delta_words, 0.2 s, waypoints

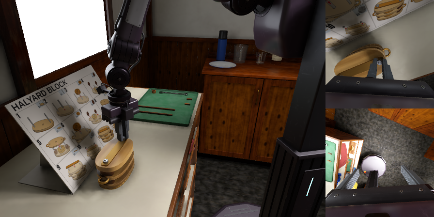R 559 129 1267, 0 100 0, 98 0 18, 110. L -132 411 664, 0 100 1, 69 0 72, 12. Base. Camera 1371, 0 42 91, 100 0 0

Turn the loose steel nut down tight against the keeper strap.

R away 1 tipaway 0 L away 2 cw 27 close 12 B500500500
